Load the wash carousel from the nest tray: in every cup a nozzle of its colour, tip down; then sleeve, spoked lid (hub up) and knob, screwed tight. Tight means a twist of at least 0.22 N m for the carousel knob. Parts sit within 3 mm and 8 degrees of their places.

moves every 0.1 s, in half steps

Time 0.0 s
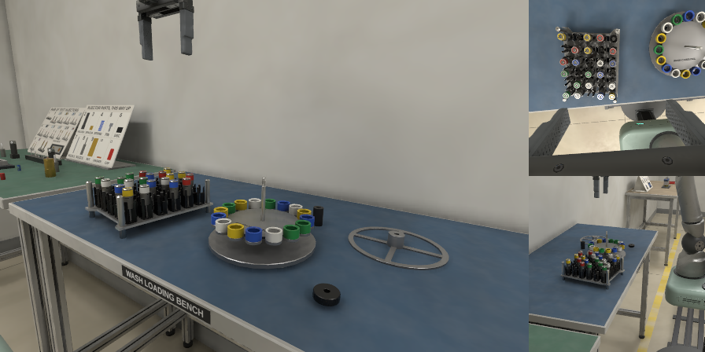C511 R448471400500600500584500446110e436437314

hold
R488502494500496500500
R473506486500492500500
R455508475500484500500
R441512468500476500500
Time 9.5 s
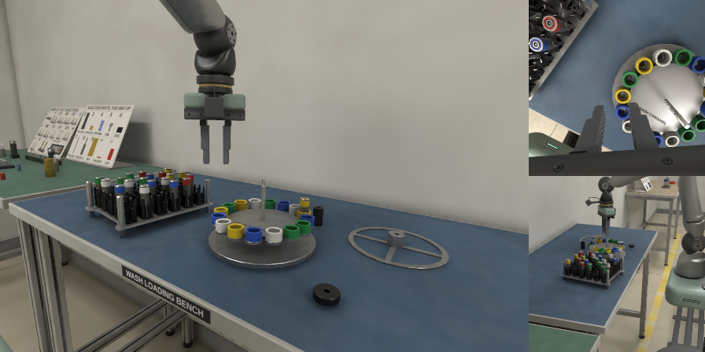C511 R473523387501600500599499510027e440436308

R397500507
R397500507
R397500507
R398500508
R398504508
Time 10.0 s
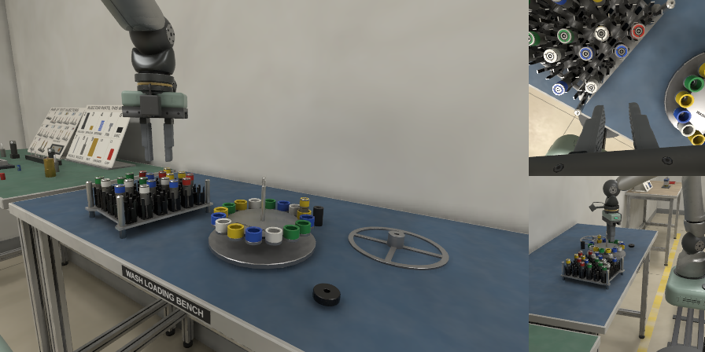C511 R444523389501600500599499510027e435435304

R403518506
R414534505
R442542503
R472540502
R494524501
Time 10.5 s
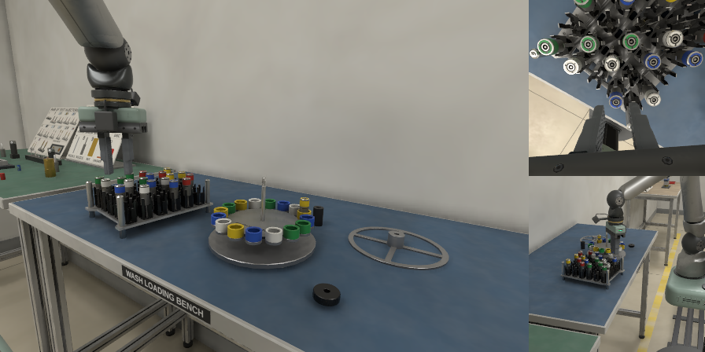C511 R425531391500600500599500510027e432436309

hold
R500500500
R500500500
R500502500
R500516500
R500530500500502500500
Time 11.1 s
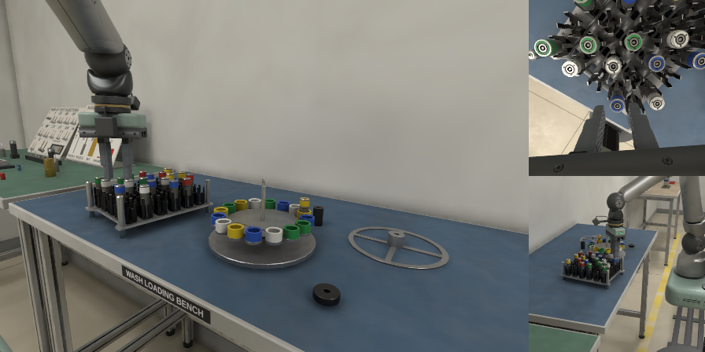C511 R425534391500600500599500510027e432436309

R500534500
R500528500
R500520500
R502512499
hold
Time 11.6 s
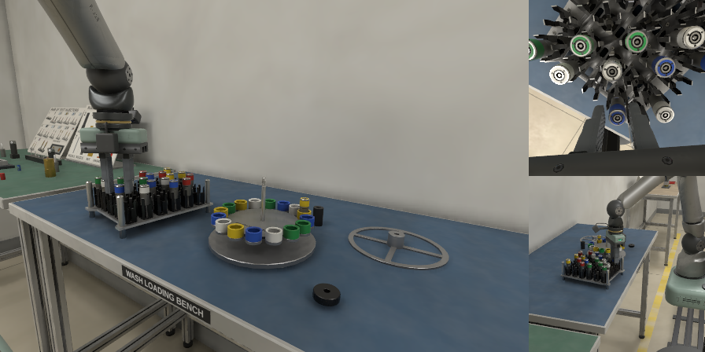C511 R425540391500600500600500509027e432437313

hold
R500500500500500500473
hold
hold
hold
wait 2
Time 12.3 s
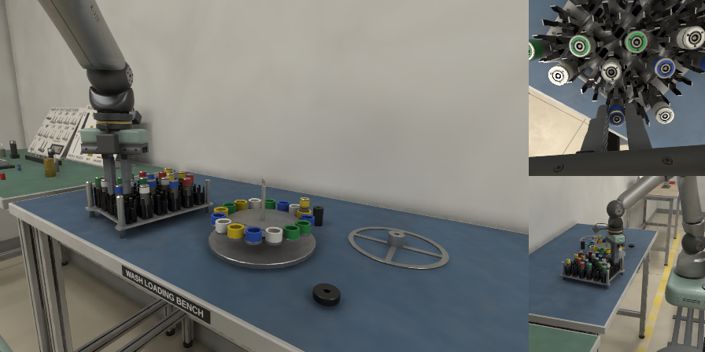C511 R425541391500600500600500509018e432437313

R500472500
R500442500
R502416499
R506402499
R527402496
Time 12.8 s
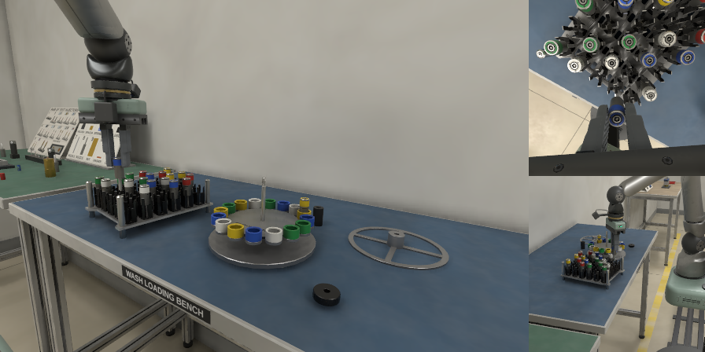C511 R425526391500600500600500509018e433435305

R551416491
R578448487
R597478485
R606494485
R608498484
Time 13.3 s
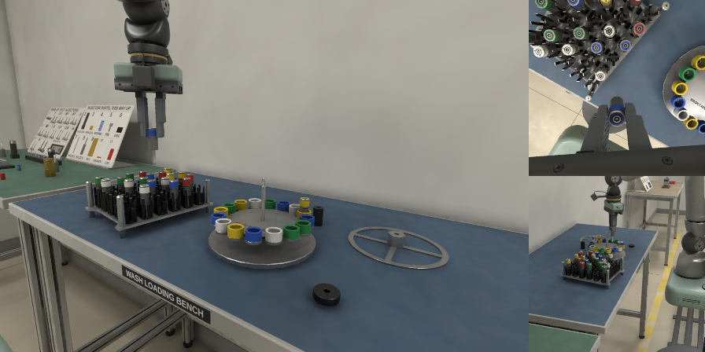C511 R448511387500600500600500509018e436434299

R607500483
R606500485
R606500485
R607500483
R607500483
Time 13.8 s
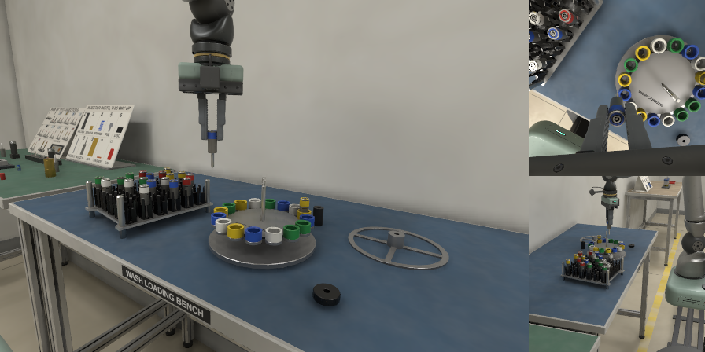C511 R478511382500600500600500509018e440435302

R605500484e515506533
R606500485
R605500484
R607510483
R599524484
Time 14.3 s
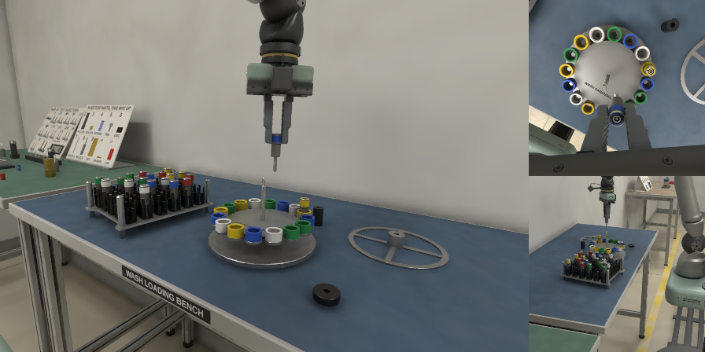C511 R508511378500600500600500509018e447437313

R577554490
R554578492
R527574496
R508554498
R499528498
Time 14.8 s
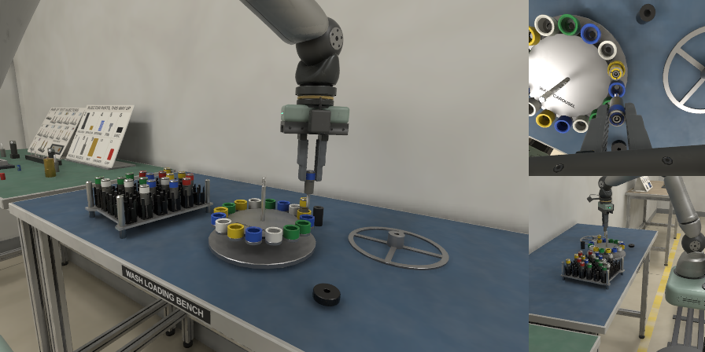C511 R521528376500600500600500509018e454442321

hold
hold
hold
R498516501
R498534501
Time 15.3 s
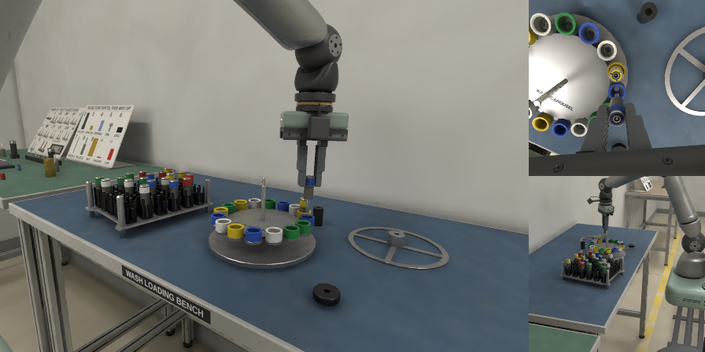C511 R521530376500600500600500509018e454442322

R500544500
R502542499
R500536500
R500528500
R500518500
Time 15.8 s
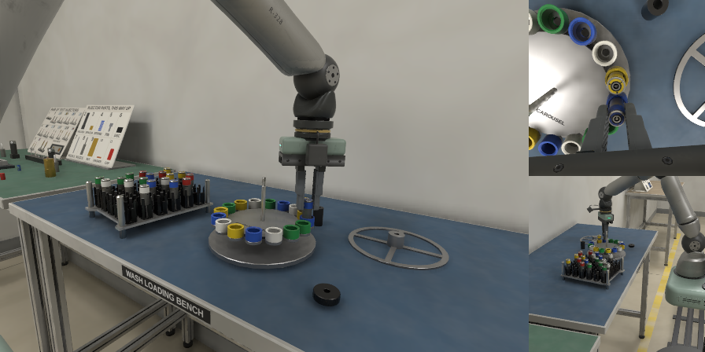C511 R520542376500600500600500509018e456444325

R500510500500500500510
R500504500500500500509
hold
hold
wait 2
R498474501
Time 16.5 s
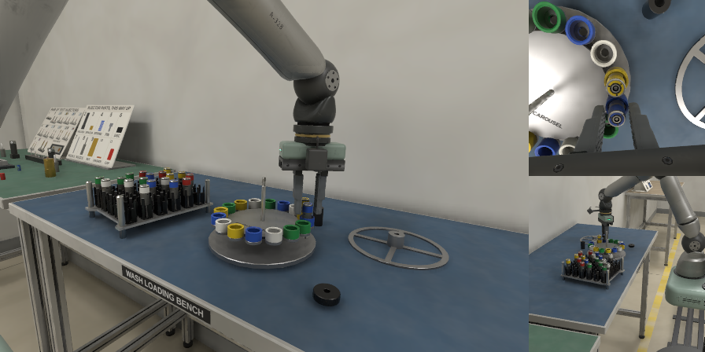C511 R521543376500600500600500509027e456444326

R496446502
R486424502
R469416506500498500500
R441436510
R415464516
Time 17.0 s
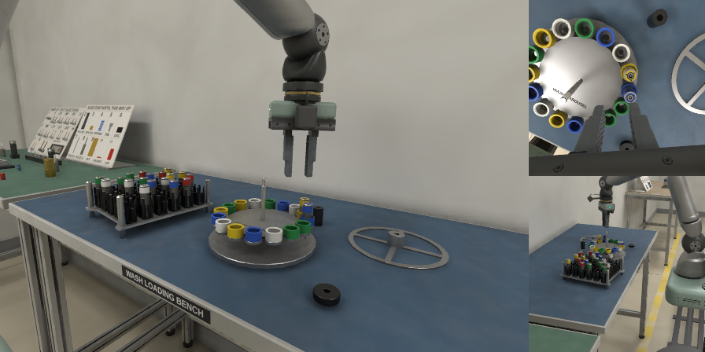C511 R513525377500600500599500510027e450439317

R401486520
R398496519
R398500519
R398500519
R398500519
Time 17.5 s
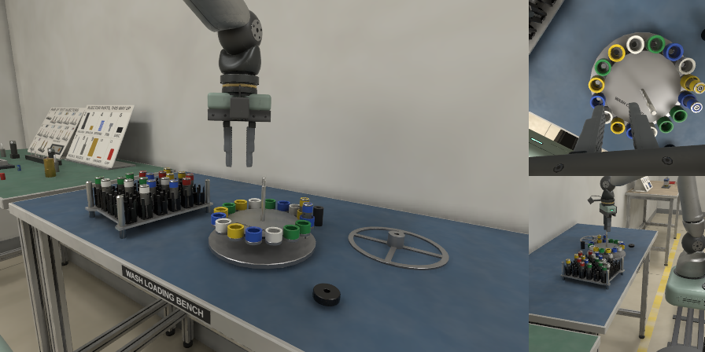C511 R485523383500600500599500510027e441436308

R398500519500498500500
R398500519
R398500519
R398500519
R398504519499498503500
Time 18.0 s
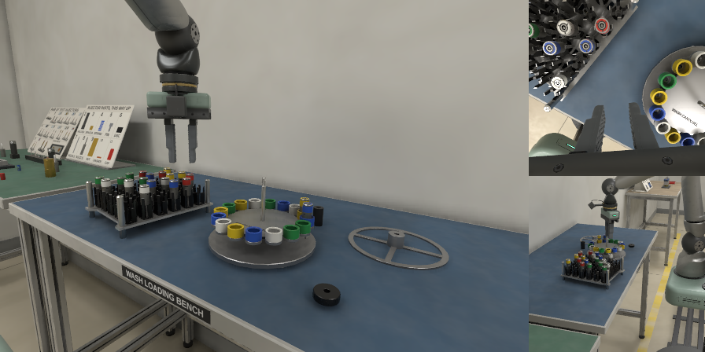C511 R459523388501600500599499511027e437435304

R403518519
R415532516
R444540509
R474540506
R492526502
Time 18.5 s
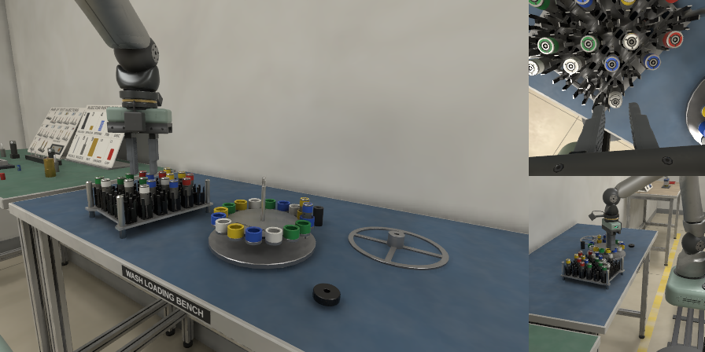C511 R437531392500600500599500512027e434436309

hold
R500500500
hold
R501502502
R501516502
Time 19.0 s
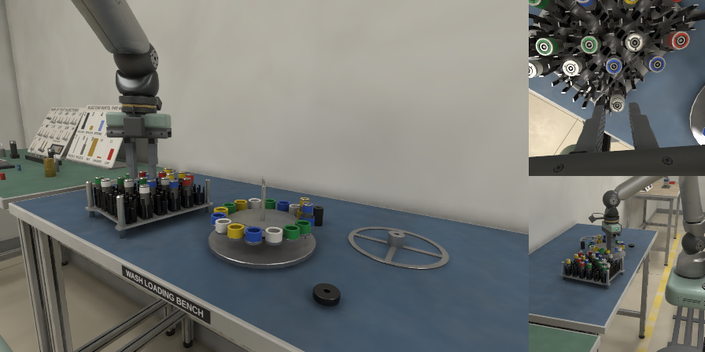C511 R437533392500600500599500512027e434436310

R500530500e490504511
R500532500
R500528500
R503520501
R500512500
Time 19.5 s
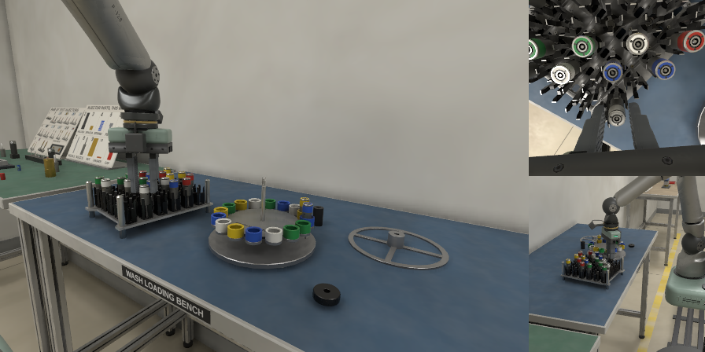C511 R437540392500600500599500512027e432437313

hold
hold
R500500500500500500473
hold
hold
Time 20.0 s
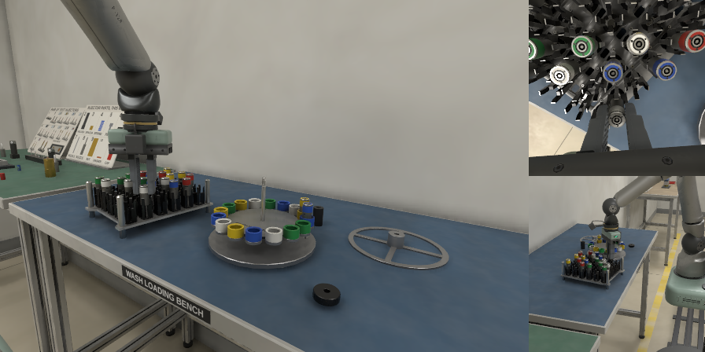C511 R437541392500600500599500512018e432437314

hold
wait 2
R500476500
R502448499
R503422496
R509410496
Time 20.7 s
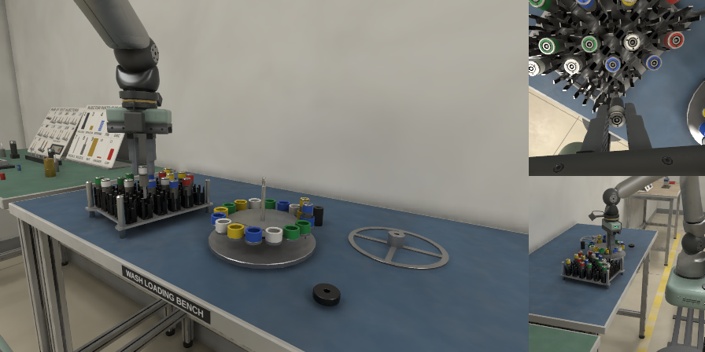C511 R438528392500600500599500512018e433436309

R534420484
R561440471
R579468461
R586490457
R590498457
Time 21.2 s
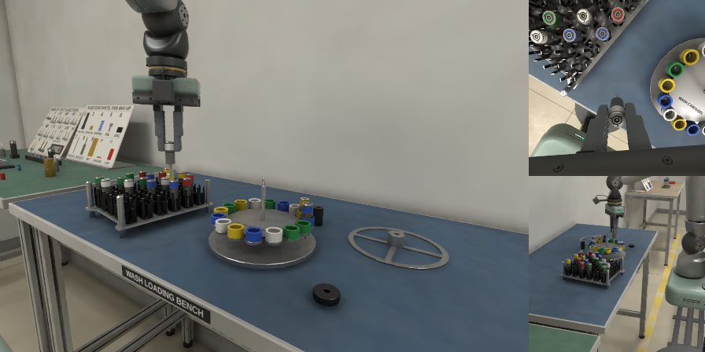C511 R457517382499600500599501512018e437434298

R591500455
R591500455
R591500455
R590500455
R590500457
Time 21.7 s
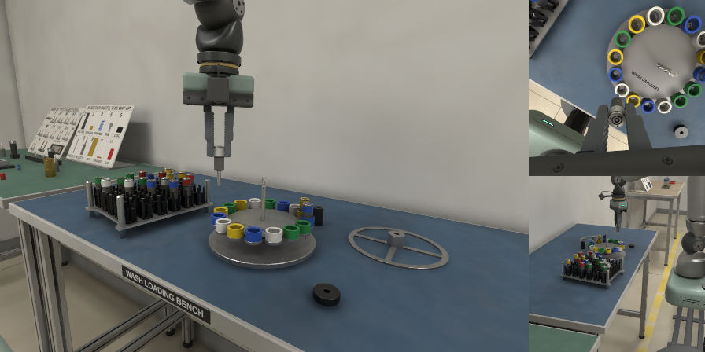C511 R482517369499600500599501512018e439434294

R592502456
R590510455
R577530461
R563550470
R538554482
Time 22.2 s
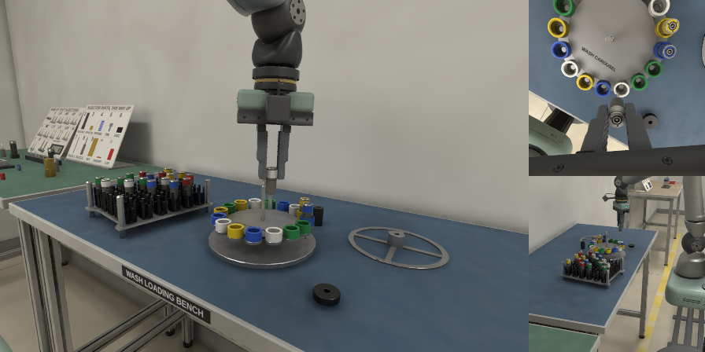C511 R504525359499600500599501512018e443434299

R514544493
R502524499
hold
hold
hold
hold
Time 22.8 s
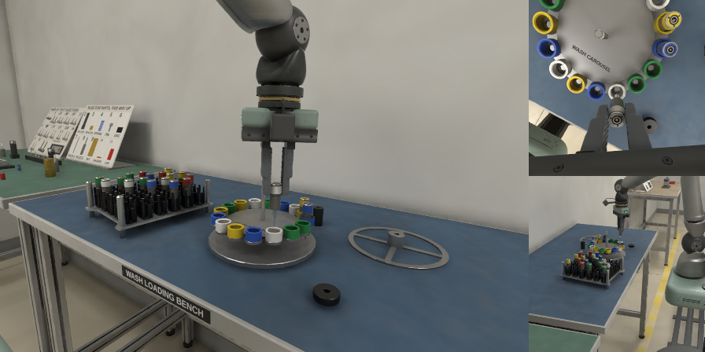C511 R504529359500600500599500512018e444435302

R500516500
R500534500
R500544500
R500544500
R500536500
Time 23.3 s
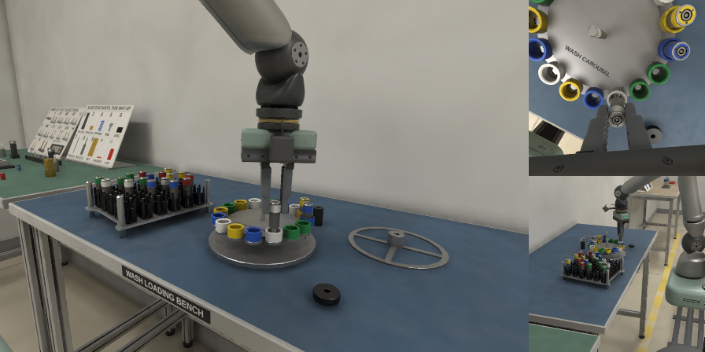C511 R504538359500600500599500512018e445436306

R500528500
R500518500
R498510501502500499510
R500502500502500499509
R500500500
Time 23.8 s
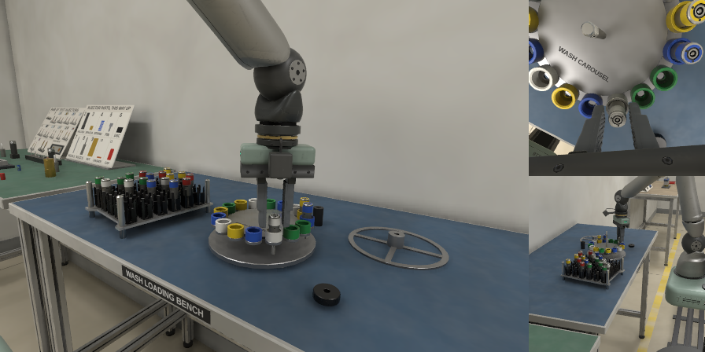C511 R504543359500600501599500512027e446436308

hold
hold
hold
R500476500
R496450502
R475438512
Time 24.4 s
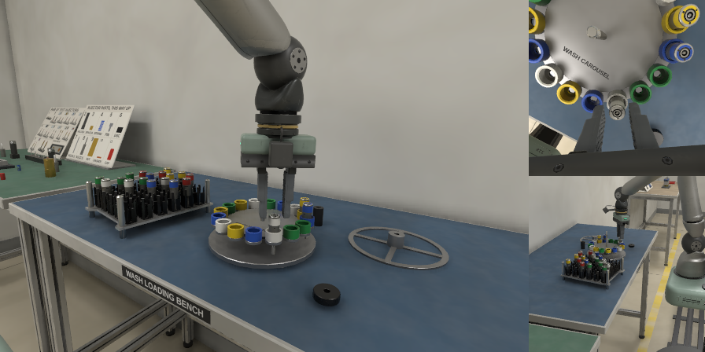C511 R504537359500600501599500512027e445436305

R451442528
R428462539
R416486546
R410498549
R410502549498502501500
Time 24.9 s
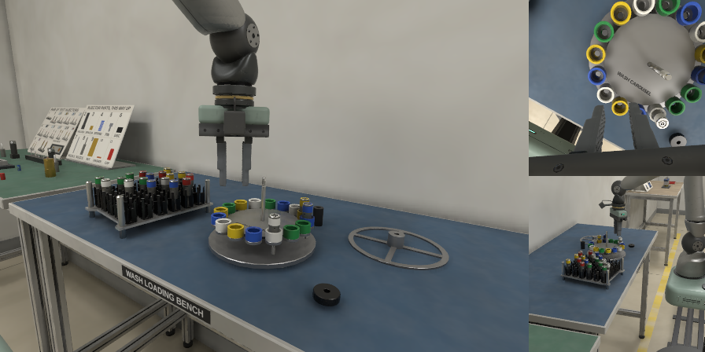C511 R484529370500600500599500512027e440434299

R410500549
R410500549
R410500549
R411500551
R410500549
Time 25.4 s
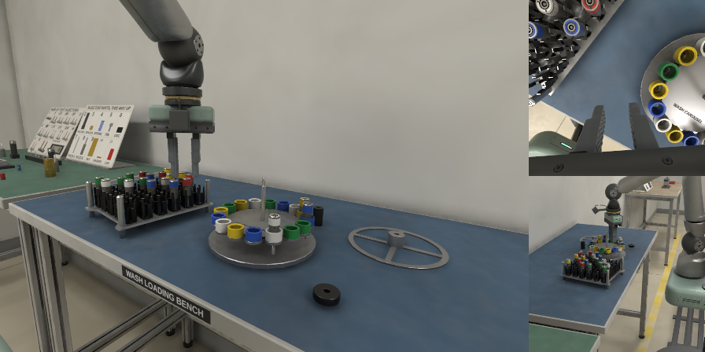C511 R459529384500600499599500511027e437435303

R410500549
R412500548e476506533
R412502548503502501500
R410504549
R416506546
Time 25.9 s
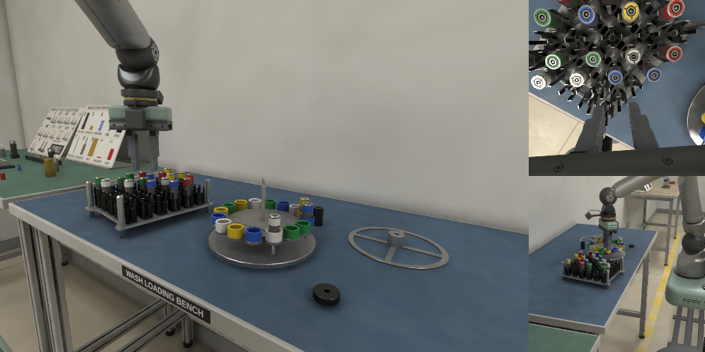C511 R434529397500600500600500510027e431437313

R433514536
R457520522
R481514511
R493504503500500500500
R500500500
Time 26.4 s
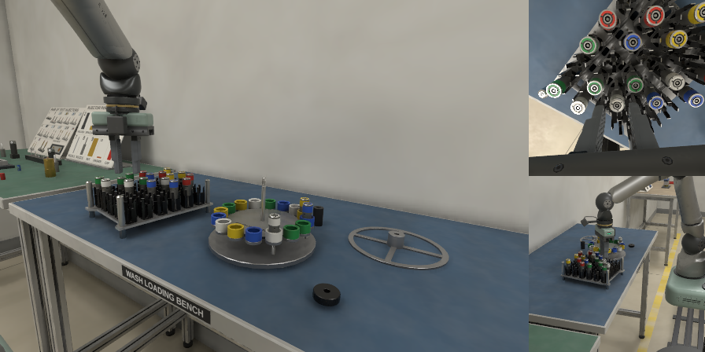C511 R423532403500600500600500510027e428439319

hold
hold
hold
R500514500
R500530500
R500534500
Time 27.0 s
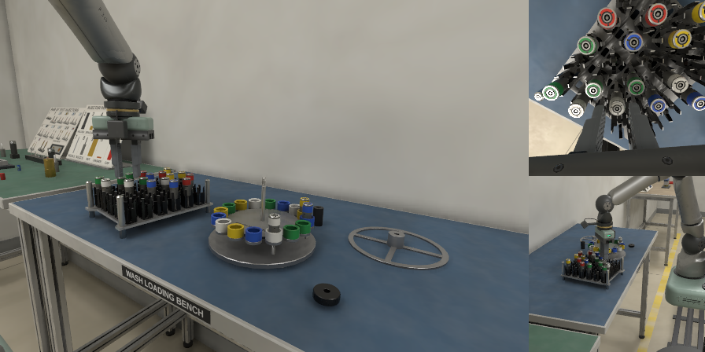C511 R423536403500600500600500510027e428440321

R500530500
R500520500
R500512500
hold
hold
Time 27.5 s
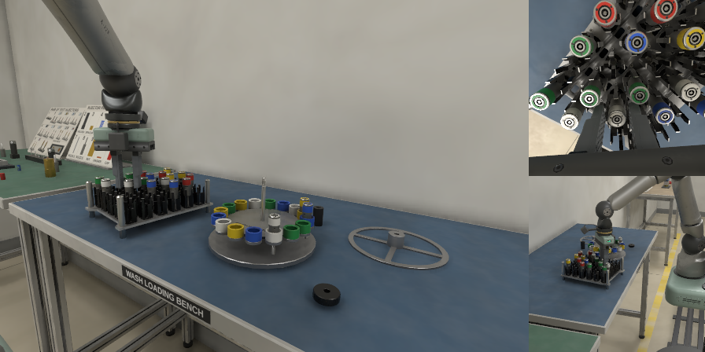C511 R423541403500600500600500510027e427440323

R500500500500500500473
hold
hold
hold
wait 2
R500472500
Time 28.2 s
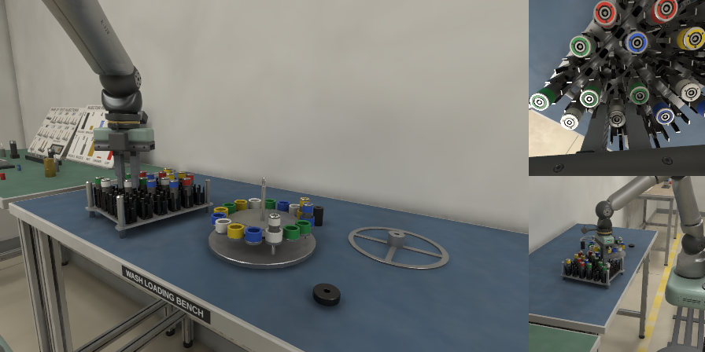C511 R423540403500600500600500510018e427440323

R502442499
R505418497
R515406499
R547420496
R580446491
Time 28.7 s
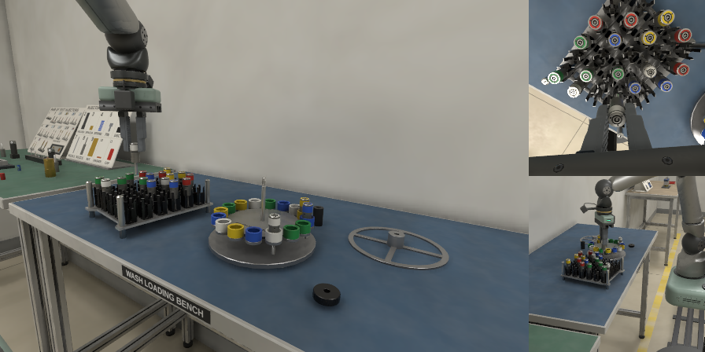C511 R431519402500600500600500510018e430437315

R599474489
R604492486
R607500487
R607500487
R607500487
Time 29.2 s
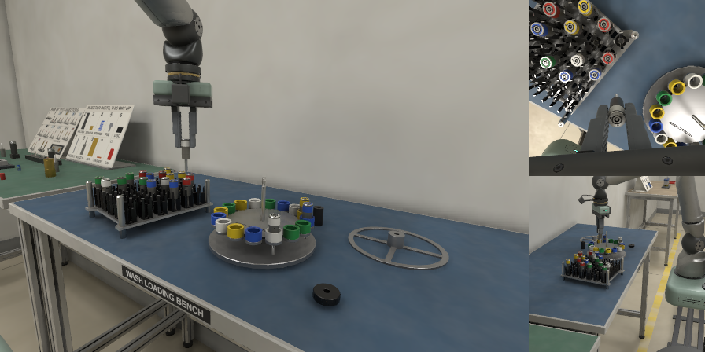C511 R460516399500600500600500510018e436437313

R607500487
R607500487
R607500487
R607500487
R607500487e524514533
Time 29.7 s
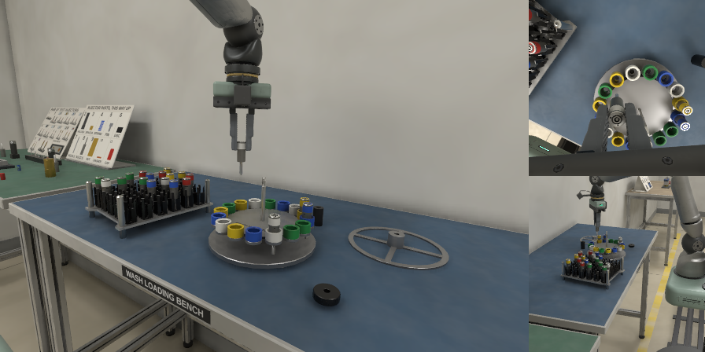C511 R490517395500600500600500510018e443439319

R607502487
R605508488
R597528490
R580548491
R547554496
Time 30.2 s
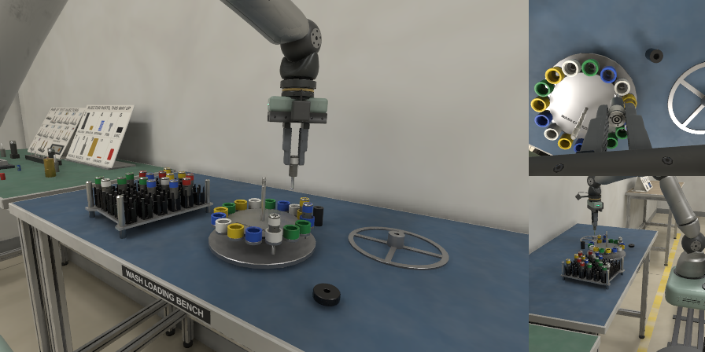C511 R516524392500600500600500510018e453445329

R517548499
R502528499
hold
hold
hold
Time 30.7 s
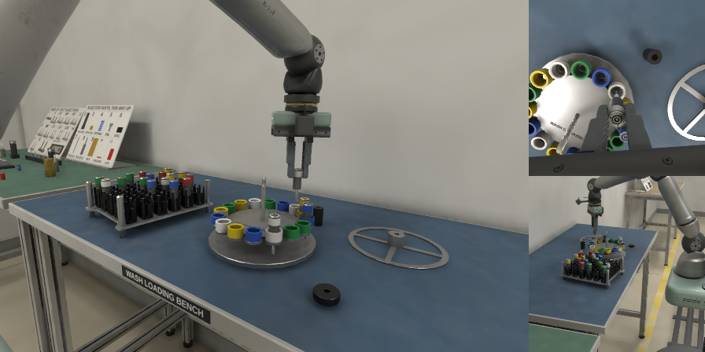C511 R517529392500600500600500510018e455446330

R500516500
R500534500
R501544502
R500544500
R500536500
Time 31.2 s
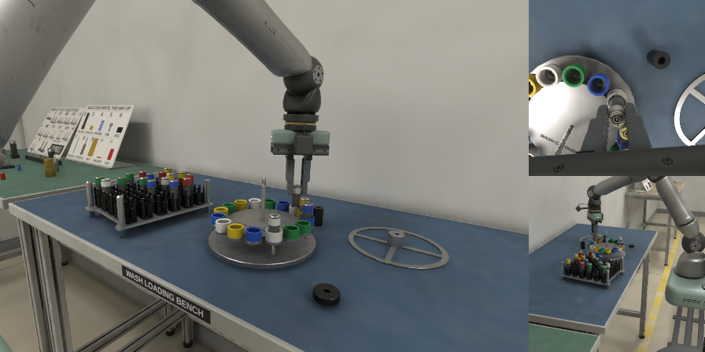C511 R517538392500600500600500510018e456448333

R499528498
R500516500
R500508500500500500510
R500504500500500500509
hold
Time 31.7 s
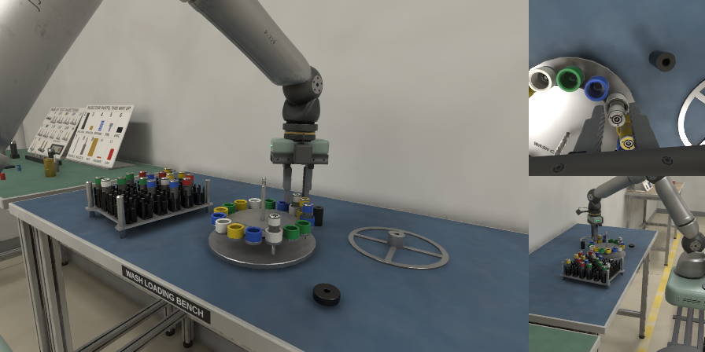C511 R517543392500600500600500510028e457448334

hold
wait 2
R500476500
R496450500
R470438503
R443440509
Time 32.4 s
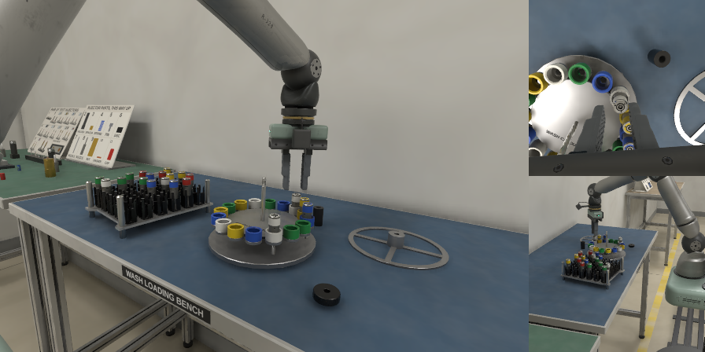C511 R514534392500600500600500510027e454446331

R417462513
R403486515498502501500
R398498517
R397500516500502500500
R399500515
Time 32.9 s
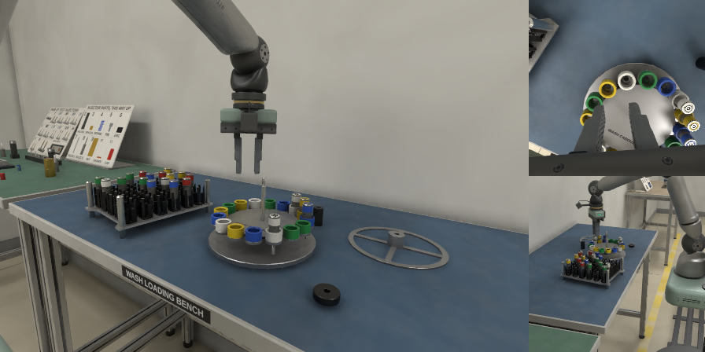C511 R488529396500600500600500508027e444441323

R399500515e465490483
R399500515501502502500
R397500516
R399500517
R399500515
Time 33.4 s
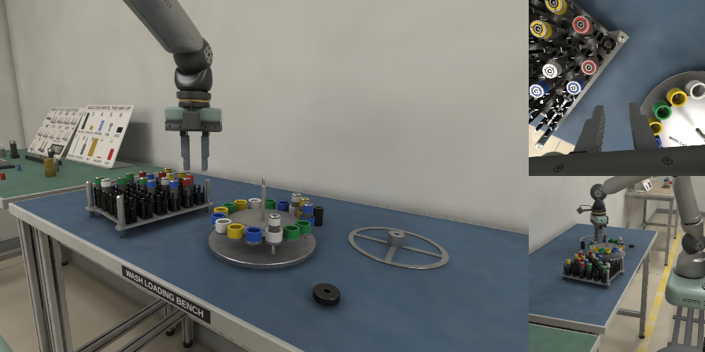C511 R459529401500600501600500507027e436439319

R397502516498502501500
R403506515
R424516512
R451520508
R478514504
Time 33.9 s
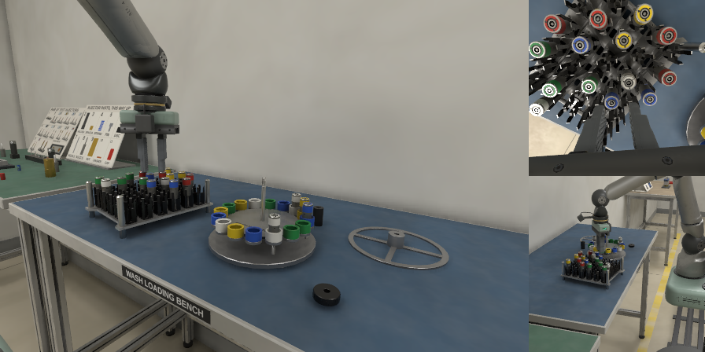C511 R437532404500600500600500506027e430439320

R494504501
hold
hold
R500516500
R500532500
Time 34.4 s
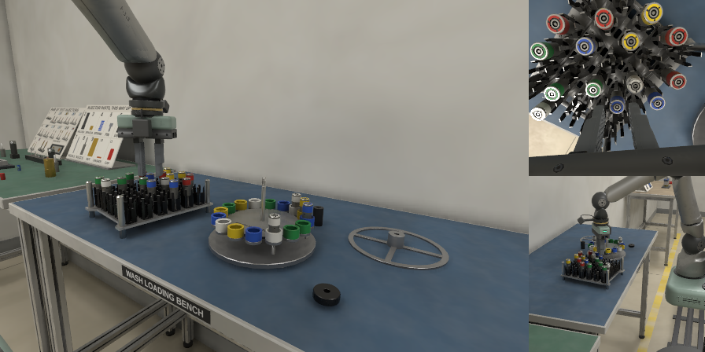C511 R436535404500600500600500506027e430439321

R500534500
R502528499
R500520500
R500512500
hold
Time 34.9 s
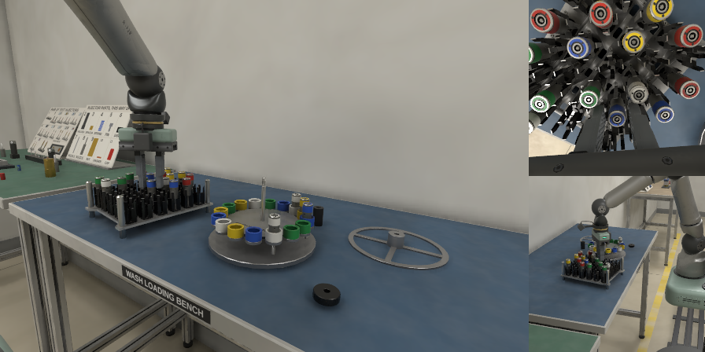C511 R436541404500600500600500506027e430441324

R500502500
R500500500500500500473
R500500500
hold
hold
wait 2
